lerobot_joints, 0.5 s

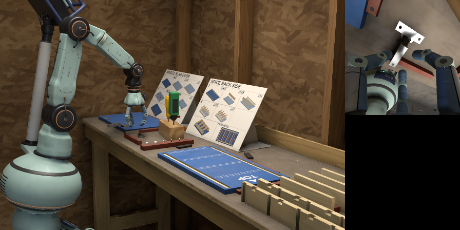R joints -9 -5 123 -2 50 99, 331 49 73, 1 0 -100, 1 -100 0, 44, tips 0 -30 147, 26 15 147, -26 15 146. Torso joints 162. Base. Camera -548 -1992 548, 46 87 -19, 88 -47 0
{"j1.pos": -8.5, "j2.pos": -4.7, "j3.pos": 123.2, "j4.pos": -2.2, "j5.pos": 49.8, "j6.pos": 99.1, "grip.pos": 31, "thumb_x.pos": 0.0, "thumb_y.pos": -30.2, "thumb_z.pos": 146.5, "index_x.pos": 25.6, "index_y.pos": 14.7, "index_z.pos": 146.7, "middle_x.pos": -25.8, "middle_y.pos": 14.8, "middle_z.pos": 146.4, "t1.pos": 161.7, "forward.pos": 0.0, "left.pos": 0.0, "turn_left.pos": 0.0}

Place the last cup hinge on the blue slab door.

{"j1.pos": -8.5, "j2.pos": -0.8, "j3.pos": 125.8, "j4.pos": -2.5, "j5.pos": 43.5, "j6.pos": 99.4, "grip.pos": 31, "thumb_x.pos": 0.0, "thumb_y.pos": -30.0, "thumb_z.pos": 147.0, "index_x.pos": 26.2, "index_y.pos": 15.0, "index_z.pos": 146.3, "middle_x.pos": -25.8, "middle_y.pos": 14.5, "middle_z.pos": 145.8, "t1.pos": 161.7, "forward.pos": 0.0, "left.pos": 0.0, "turn_left.pos": 0.0}
